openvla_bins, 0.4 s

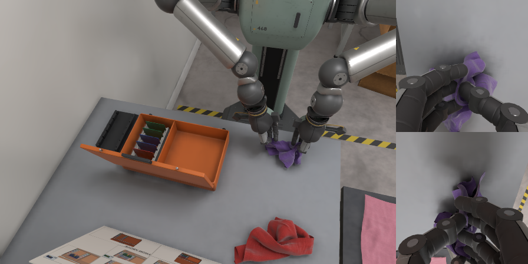R 245 22 933, 41 59 70, 30 -81 51, 0, tips 0 -4 143, 23 1 144, 0 12 148, -23 0 144. L 347 44 910, 3 54 84, -29 81 -51, 0, tips 0 5 142, 23 -3 144, 0 -12 147, -23 -4 144. Base. Camera 896, -9 -55 -83

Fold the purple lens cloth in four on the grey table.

127 136 130 129 125 130 0 128 128 128 128 128 128 128 128 128 128 128 128 127 136 129 128 129 127 0 128 128 128 128 128 128 128 128 128 128 128 128 128 128 128
